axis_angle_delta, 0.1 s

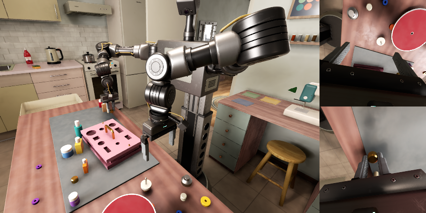R 397 -361 922, 0 0 -100, 100 -8 0, 24. L 500 270 1042, 0 0 -100, 100 0 0, 110. Base. Camera 789 588 1413, -60 -67 -43, -75 66 2

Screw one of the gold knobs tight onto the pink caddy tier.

right position: 1.3 5.7 1.5; rotation: 0.00 0.00 1.00 11.5; gripper: 1.5
left position: 0.0 0.0 0.0
base: 0.0 0.0 0.0
